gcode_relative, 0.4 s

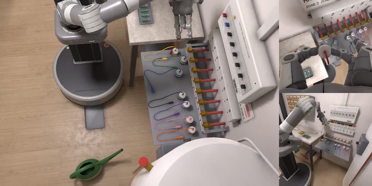R 204 609 396, 21 40 -89, 92 -40 4, 33, tips 0 -32 158, 30 95 176, 0 24 160, -30 95 176. Base. Camera 955 190 1597, -30 9 -95, 11 99 6

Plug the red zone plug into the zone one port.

G91 G1 X7.6 Y-5.8 Z39.1 A0.0 B0.0 C0.0 S18.1
